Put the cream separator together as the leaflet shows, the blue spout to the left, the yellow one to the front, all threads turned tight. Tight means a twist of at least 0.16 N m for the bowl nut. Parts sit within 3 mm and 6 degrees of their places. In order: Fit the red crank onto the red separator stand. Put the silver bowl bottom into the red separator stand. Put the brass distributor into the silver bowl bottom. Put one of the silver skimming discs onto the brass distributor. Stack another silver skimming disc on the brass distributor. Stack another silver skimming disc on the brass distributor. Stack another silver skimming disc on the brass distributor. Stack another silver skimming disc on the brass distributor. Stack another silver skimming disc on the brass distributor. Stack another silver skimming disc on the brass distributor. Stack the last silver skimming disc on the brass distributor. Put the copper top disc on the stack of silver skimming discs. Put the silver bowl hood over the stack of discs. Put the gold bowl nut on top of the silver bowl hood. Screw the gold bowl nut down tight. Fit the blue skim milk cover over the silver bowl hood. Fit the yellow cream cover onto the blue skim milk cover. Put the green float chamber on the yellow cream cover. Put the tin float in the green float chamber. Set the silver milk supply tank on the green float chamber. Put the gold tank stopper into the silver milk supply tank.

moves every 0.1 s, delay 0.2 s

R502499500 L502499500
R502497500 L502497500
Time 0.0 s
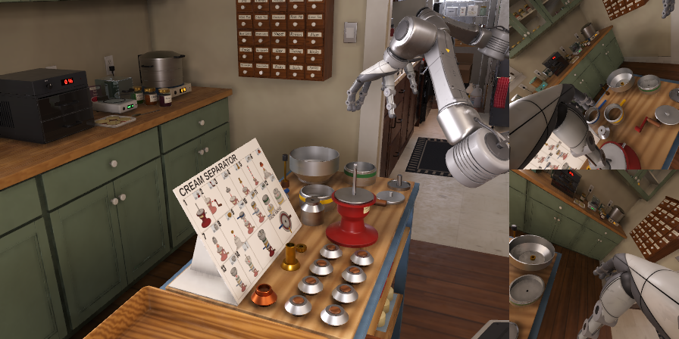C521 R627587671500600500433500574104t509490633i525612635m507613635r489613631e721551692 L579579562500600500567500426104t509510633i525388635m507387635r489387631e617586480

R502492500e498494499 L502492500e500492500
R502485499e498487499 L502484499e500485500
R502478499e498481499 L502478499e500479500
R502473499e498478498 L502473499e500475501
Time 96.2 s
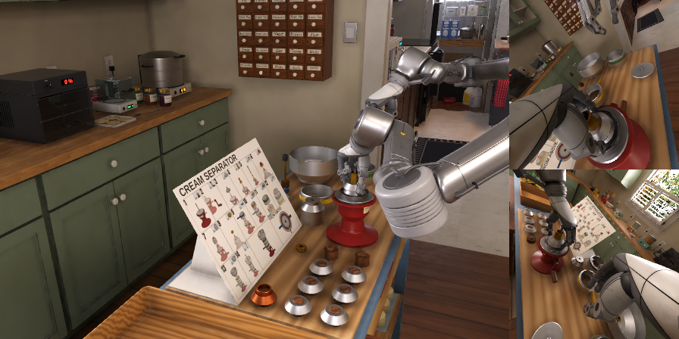C521 R594606602500600500404500473030t515528634i526574635m507574636r489543571e686571661 L564629546500600500527500404052t513484634i526416635m507416635r489454560e566591431

Lt500501500i500499500m500499500
hold
Li500499500m500499500
Lt500501500i500499500m500499500
L500498498t500502500i500497500m500497500
L500485498t499506500i500493500m500493500r500501503
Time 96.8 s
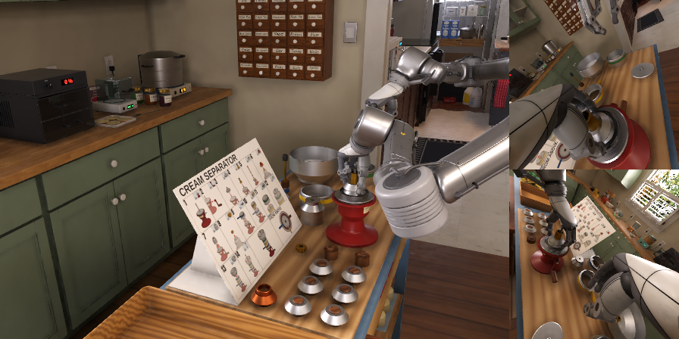C521 R594606602500600500404500473030t515528634i526574635m507574636r489543571e686571661 L564629546500600500527500404056t513486634i526414636m507414635r489454560e566591431

L500469498t499505500i500494500r500501506
L499455495t500503500r500501506
L498450488r500501506
L495461473r500501505
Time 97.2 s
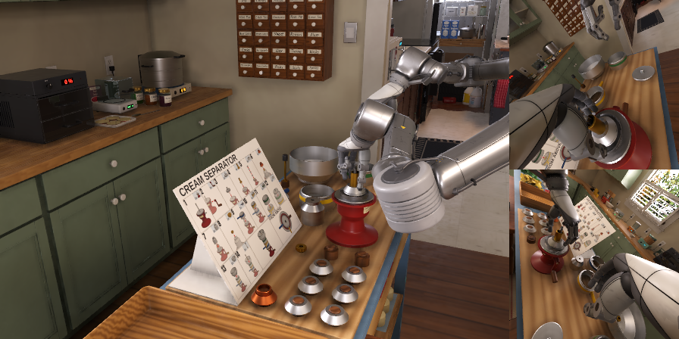C521 R594606602500600500404500473030t515528634i526574635m507574636r489543571e686571661 L564622546500600501527500404066t512491634i526408636m507408635r489455563e564587431

L492480459r500502504
L490505451
L489525451
L490539455
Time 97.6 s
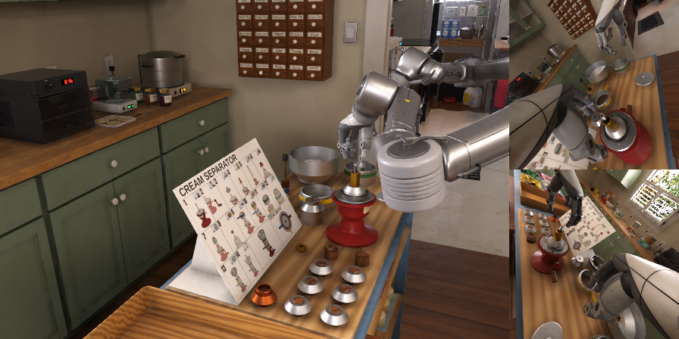C521 R594606602500600500404500473030t515528634i526574635m507574636r489543571e686571661 L563607537500600501527501404068t512491634i526407636m507407635r489456570e563575422

L491544459500500500500
L492545461
L492545460
L492545460
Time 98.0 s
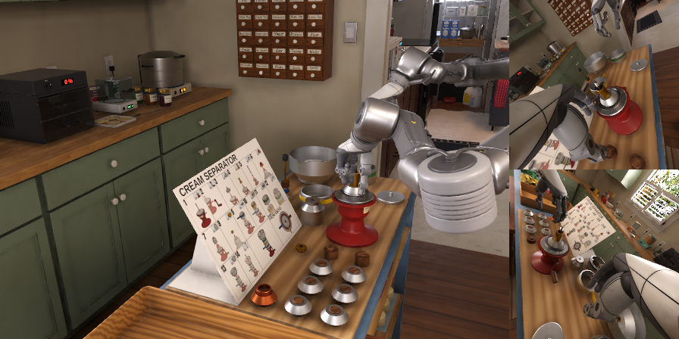C521 R594605602500600500404500473030t515528634i526574635m507574636r489543571e686571661 L559620518500600501527501404068t512491634i526407636m507407635r489457571e575575403

L492545461
L493544462
L493541464
L494533471
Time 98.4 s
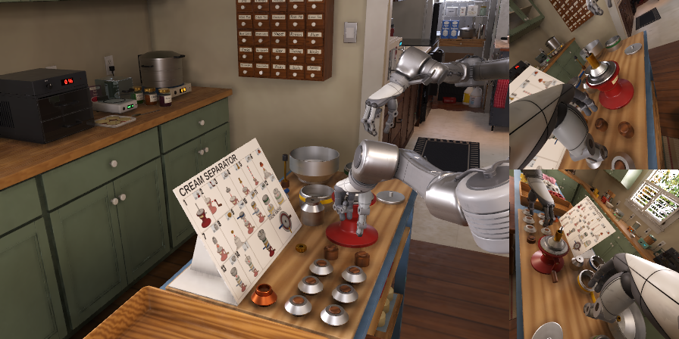C521 R594606602500600500404500473030t515528634i526574635m507574636r489543571e686571661 L556638502500600501527501404068t512491634i526407636m507407635r489457571e586576391

L496524479501500500500
L498514488
hold
L500501498
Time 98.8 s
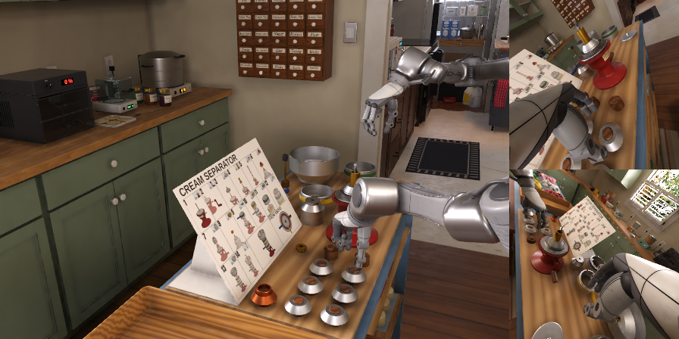C521 R594606602500600500404500473030t515528634i526574635m507574636r489543571e686571661 L554652491500600502527501404068t512491634i526407636m507407635r489457571e591576386

hold
L501502498
L504511500500500501500
L506519501499501501500
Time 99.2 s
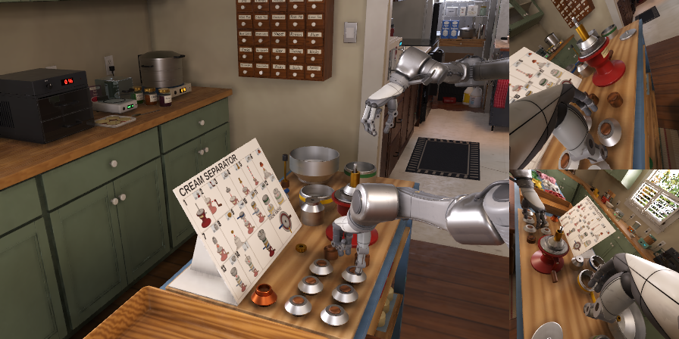C521 R594606602500600500404500473030t515528634i526574635m507574636r489543571e686571661 L554653490500600502527502404068t512491634i526407636m507407635r489457571e592576386

L505522500
L502519499500500500500
L501515498
L500511498
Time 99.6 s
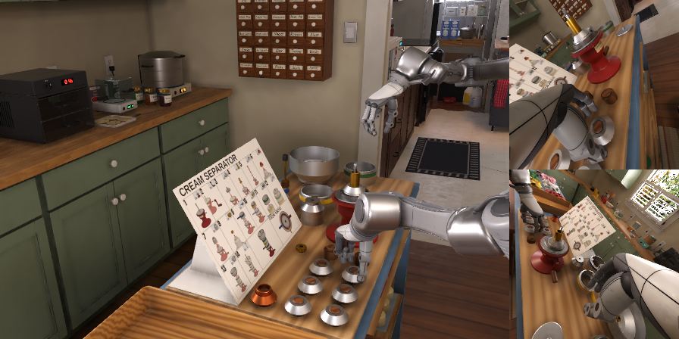C521 R594606602500600500404500473030t515528634i526574635m507574636r489543571e686571661 L555660490499600501526501403068t512491634i526407636m507407635r489457571e593581387

hold
hold
hold
L501502499t501497500i500503500m500504500
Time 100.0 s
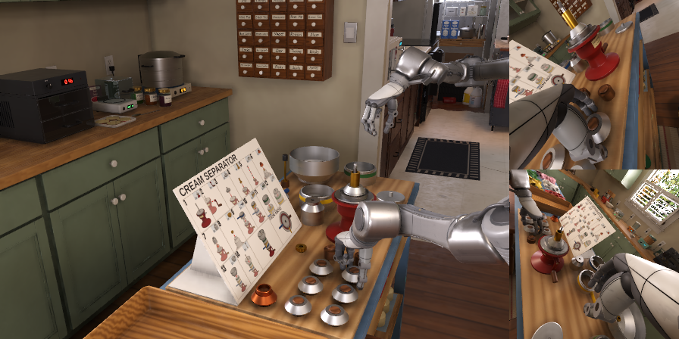C521 R594606602500600500404500473030t515528634i526574635m507574636r489543571e686571661 L555663490499600501526501403068t512491634i526407636m507407635r489457571e594584387

Lt501493500i500506500m500507500
Lt502490500i500510500m500505500
Lt501495500i500505500m500505500
Lt500501500i500501500m500505500
Lt500494499i499503499m500504499
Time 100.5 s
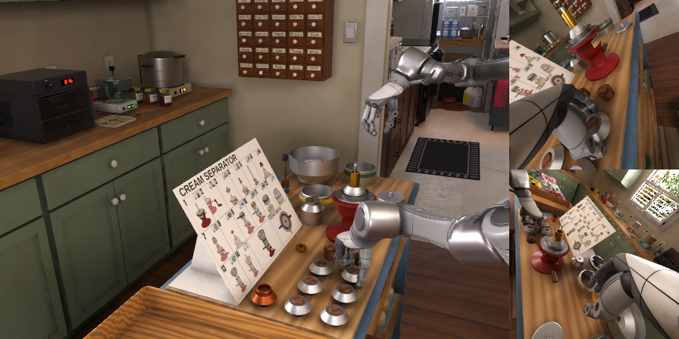C521 R594606602500600500404500473030t515528634i526574635m507574636r489543571e686571661 L556664490499600501526501403055t513485634i526414636m507413635r489457571e594585387

Lt501484498i499507499m500506498r500500497
Lt502476497i499510499m500508498
Lt501478497r500500497
Lt501478497i499512499m500511498r500500497
Lt501479496i499513498r500500497
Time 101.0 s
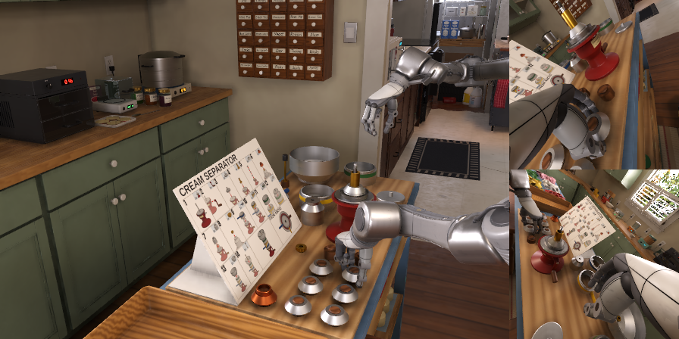C521 R594606602500600500404500473030t515528634i526574635m507574636r489543571e686571661 L556664490499600501526501403053t513484634i526414635m507415635r489457569e594585387

Lt501478496r500500497
L500500499t501478496r500499497
L500492499501499500500t501478496r500499497
L500483499t501478496r500499497
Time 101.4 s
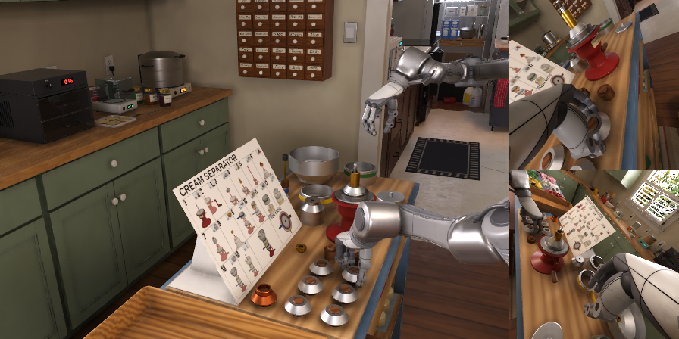C521 R594606602500600500404500473030t515528634i526574635m507574636r489543571e686571661 L556664490499600501526501403052t513483634i526415635m507415635r489457565e594585387

L501475500501500499500t501478496r500499498
L500470503500500499500t501478496
L501464513499500498500t501478496r500498499
L502459521498500498500t501478496
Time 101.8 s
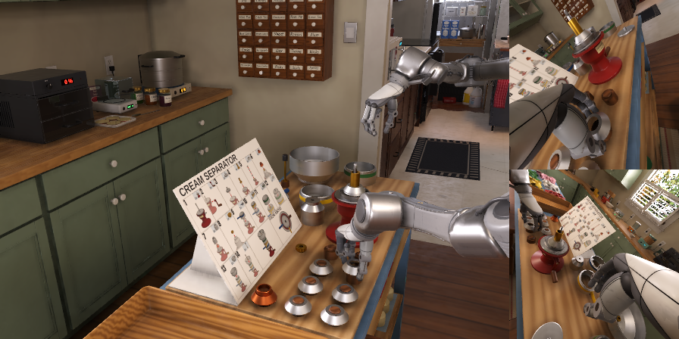C521 R594606602500600500404500473030t515528634i526574635m507574636r489543571e686571661 L556657490499600502527502404052t513484634i526415635m507415635r489456562e593581386

L502456526498500497500t501478496
L502456526498500497500t501478496e471488525
L502456527498501497500t501478496e470489528
L503456527498501497500t501478496
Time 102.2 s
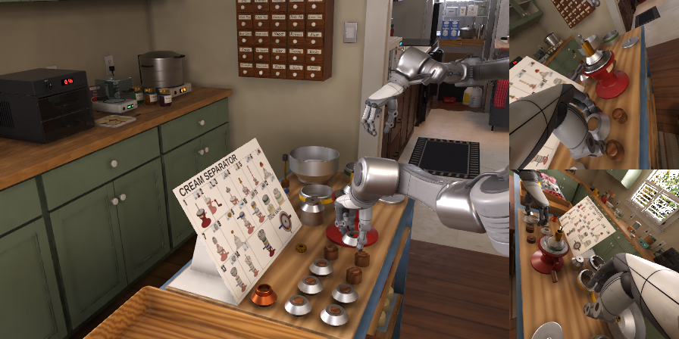C521 R594606602500600500404500473030t515528634i526574635m507574636r489543571e686571661 L556640499502600500527499404052t513484634i526415635m507415635r489454561e587575390

L503456528498500497500t501478496
L503458529498500497500t501477496
L503462535498500497500t501477496
L503468540498500497500t501478496
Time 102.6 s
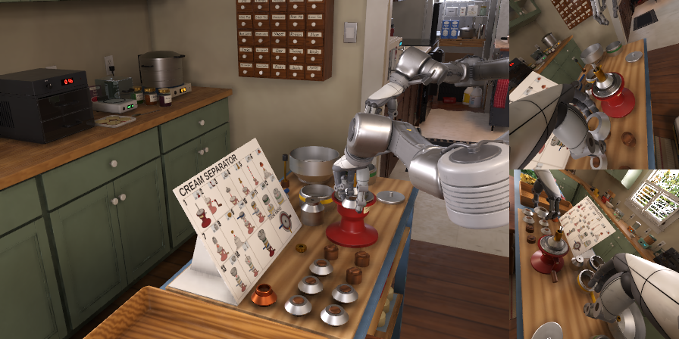C521 R594606602500600500404500473030t515528634i526574635m507574636r489543571e686571661 L557622510506600496527495404052t513484634i526415635m507415635r489454561e577569399

L504478545498500497500t501478496
L504485548498500497500t501478496
L505493548498500498500t501477496
L505498545498500498500t501477496
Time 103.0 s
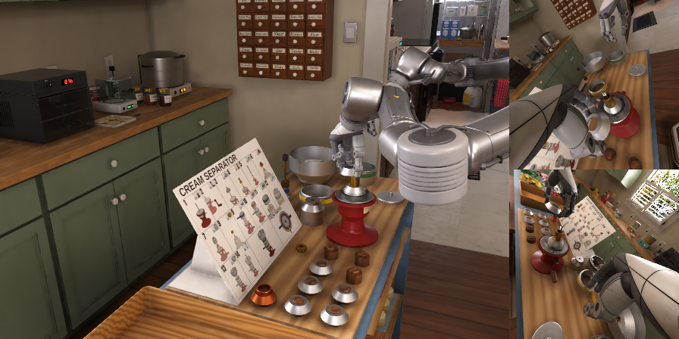C521 R594606602500600500404500473030t515528634i526574635m507574636r489543571e686571661 L558608527511599493526490404052t513484634i526415635m507415635r489454561e565568416

L504500536t501477496
L503500524500500499500t501478496
L502500511t501478496
Lt501477496
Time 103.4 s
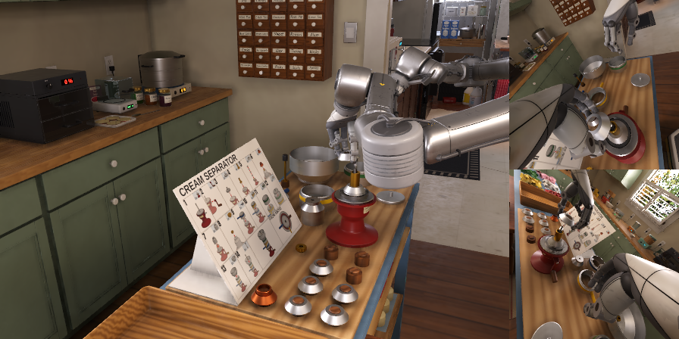C521 R594606602500600500404500473030t515528634i526574635m507574636r489543571e686571661 L559606546514598489526486404052t513484634i526415635m507415635r489454561e557570437

L500501498t501477496
Lt501477496
L501502498500500500500t501478496
L508509493498500499500t501478496
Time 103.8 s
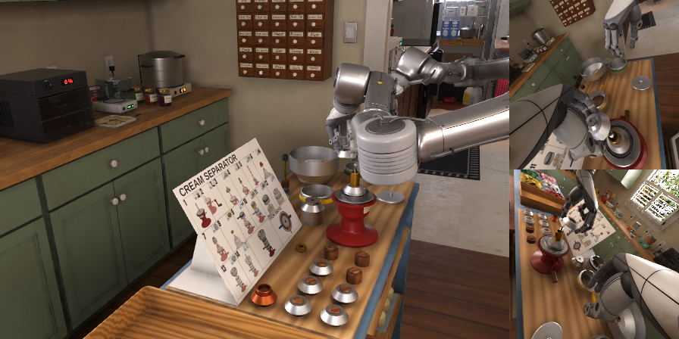C521 R594605602500600500404500473030t515528634i526574635m507574636r489543571e685571661 L560606550515598490526486404052t513484634i526415635m507415635r489454561e556570440

L514517488496500498500t501477496
L512525488496501498500t501477496
L506528492498501498500t501477496
L502525496499500498500t501477496
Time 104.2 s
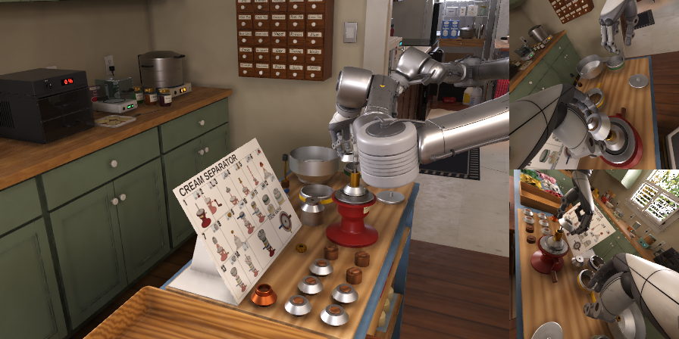C521 R594606602500600500404500473030t515528634i526574635m507574636r489543571e686571661 L563610548516598487526483405052t513484634i526415635m507415635r489454561e557572439

L500517499t501477496
L500511499t501477496
L501507498t501477496
L502503497t501477496
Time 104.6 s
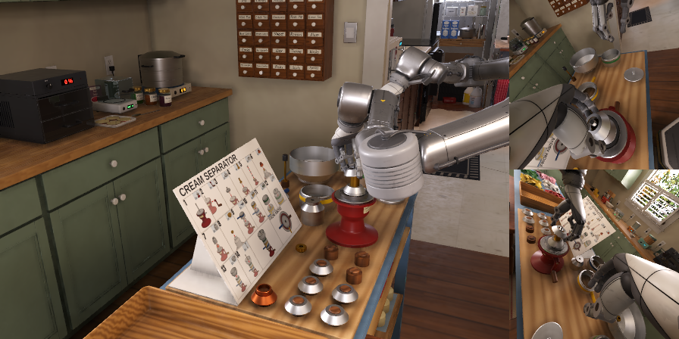C521 R594606602500600500404500473030t515528634i526574635m507574636r489543571e686571661 L564619546519597484525480405052t513484634i526415635m507415635r489454561e558577439

L503501497t501477496
L503501496t501477496
Lt501477496
L501502497501500502500t501477496
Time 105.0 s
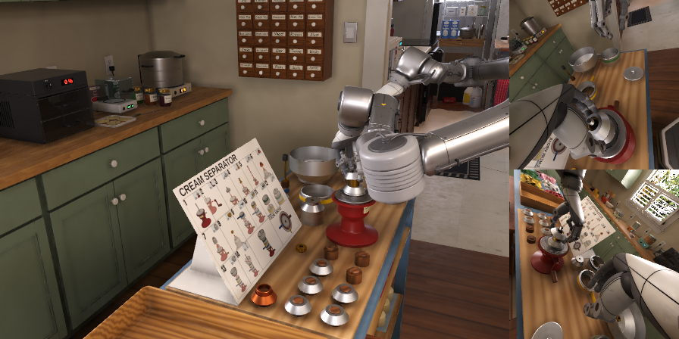C521 R594606602500600500404500473030t515528634i526574635m507574636r489543571e686571661 L565621546518597485525480405052t513484634i526415635m507415635r489454561e559578438

L501503497503500505500t501478496
L501503498506500507500t501478496
L501503498507500508500t501478496
L501502498505500505500t501477496
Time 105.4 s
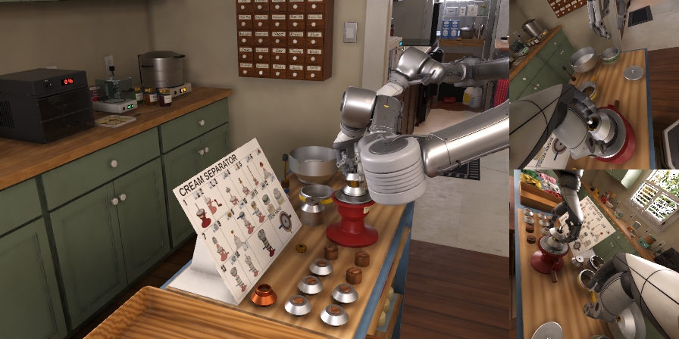C521 R594606602500600500404500473030t515528634i526574635m507574636r489543571e686571661 L565621545515598486525483405052t513483634i526415635m507415635r489454561e559579437

Lt501477496
Lt501478496
Lt501478496
L500502498501500501500t501477496
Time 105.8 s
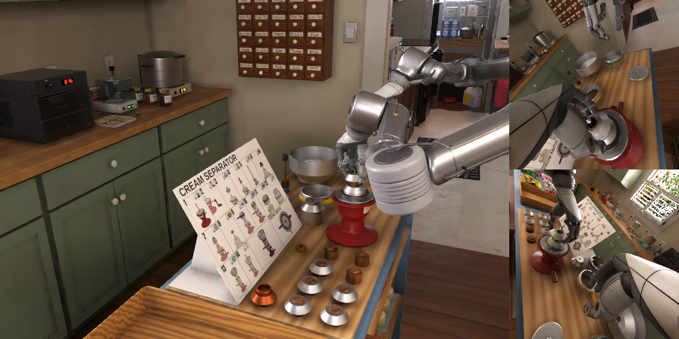C521 R594605602500600500404500473030t515528634i526574635m507574636r489543571e686571661 L565622546508599493526491404052t513483634i526415635m507415635r489454561e561581434

L500509498503500504500t501477496
L500517498506500506500t501477496
L500518498505500506500t501478496
L501514498504500504500t501478496
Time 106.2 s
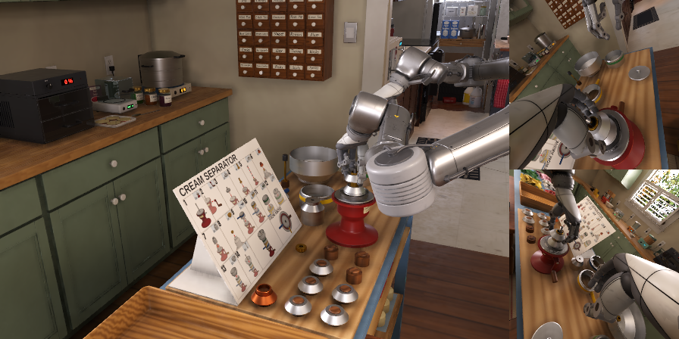C521 R594606602500600500404500473030t515528634i526574635m507574636r489543571e686571661 L565623546506600494527493404052t513483634i526415635m507415635r489454561e562583433

L501507499t501477496
Lt501477496
L500501499t501477496
Lt501477496
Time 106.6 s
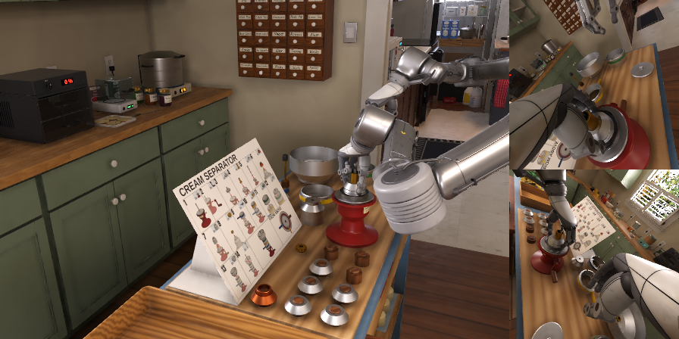C521 R594606602500600500404500473030t515528634i526574635m507574636r489543571e686571661 L565629546500600500527500404052t513484634i526415635m507415635r489454561e565589431

Lt500483497i499509499m500508498
Lt500494500i500503500m500503500
L500501498t500501500i500499500m500499500
hold
Li500499500m500499500
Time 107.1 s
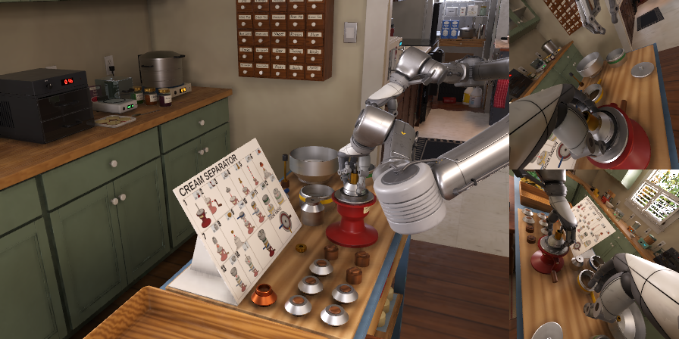C521 R594606602500600500404500473030t515528634i526574635m507574636r489543571e686571661 L564629546500600500527500404053t513485634i526415635m507415636r489454561e565589431

Lt500501500i500499500m500499500
L500498498t500502500i500497500m500497500
L500484498t499506500i500493500m500493500r500501503
L500469498i499494500m500494500r500502506e487478514
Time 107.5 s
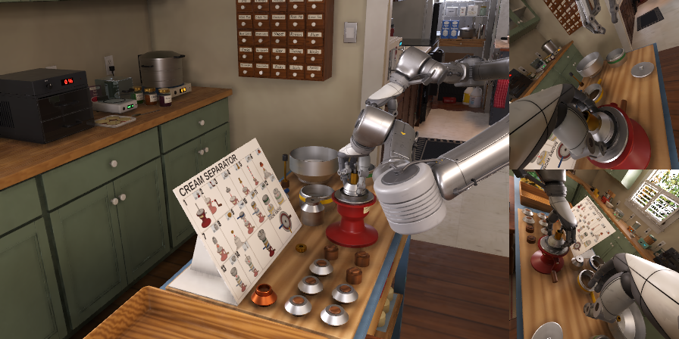C521 R594606602500600500404500473030t515528634i526574635m507574636r489543571e686571661 L564629546500600500527500404057t513486634i526413635m507413636r489454561e565589431

L498455496t499503500i499497500r500503507
L495451490r500502507
L486461477
L478479465r500500503
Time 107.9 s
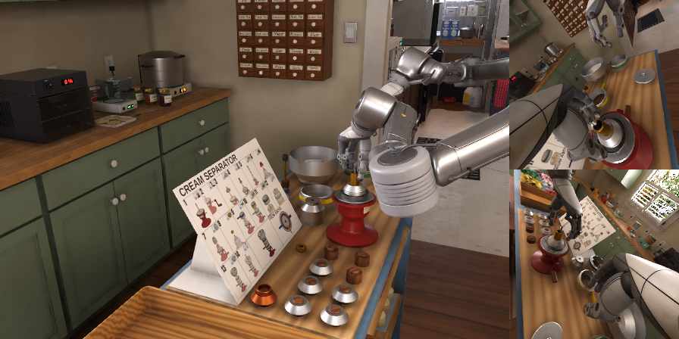C521 R594606602500600500404500473030t515528634i526574635m507574636r489543571e686571661 L564614545499600500527500404068t512491634i525407635m507407636r489456567e562581431

L474505458
L474525459
L476538462
L478543465
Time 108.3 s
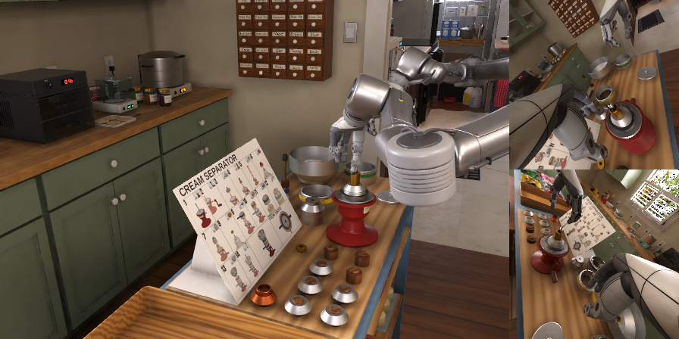C521 R594605602500600500404500473030t515528634i526574635m507574636r489543571e685571661 L555609531499600500527500404068t512491634i525407635m507407636r489457571e564570418

L479545467501500500500
L480545467
L480546467
L480545467
